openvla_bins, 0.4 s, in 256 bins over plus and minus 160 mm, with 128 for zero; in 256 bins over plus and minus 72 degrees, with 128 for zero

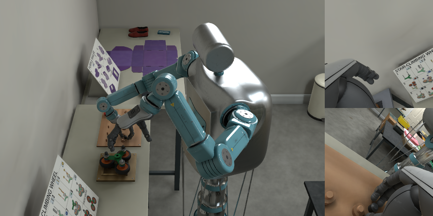R -196 149 2258, 0 81 58, 96 16 -21, 22, tips 16 28 124, 24 65 125, 7 64 125. L -99 105 1317, 0 82 58, 96 -16 24, 96, tips 15 12 123, 21 -106 124, 4 -106 125. Base. Camera 1437, 0 -82 -58

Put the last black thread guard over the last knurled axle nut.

128 128 128 128 128 128 22 128 131 128 128 124 128 128 124 128 128 128 128 128 128 128 255 128 128 128 128 128 128 128 128 128 128 128 128
